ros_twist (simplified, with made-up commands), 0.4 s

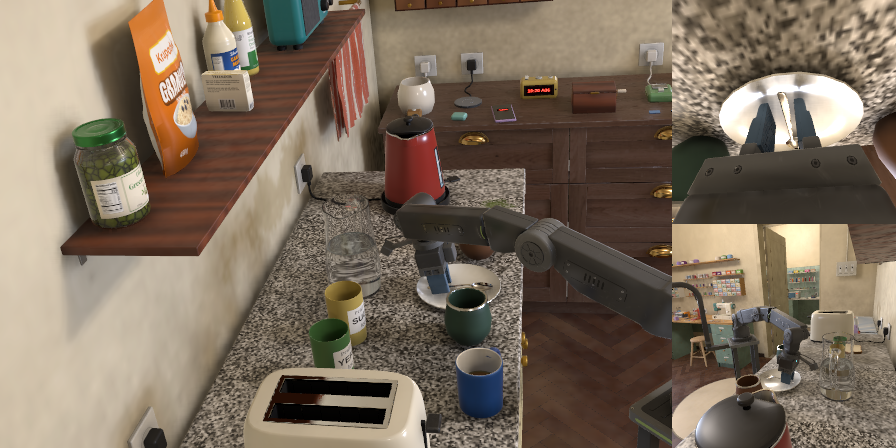R 604 70 22, -13 -12 -98, 70 -71 0, 26. Camera -571 958 972, 77 -43 -47, -54 -84 -12

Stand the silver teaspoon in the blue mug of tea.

twist: {linear: {x: 0.000, y: 0.001, z: -0.006}, angular: {x: 0.00, y: 0.00, z: 0.02}}
gripper: {position: 0.000}
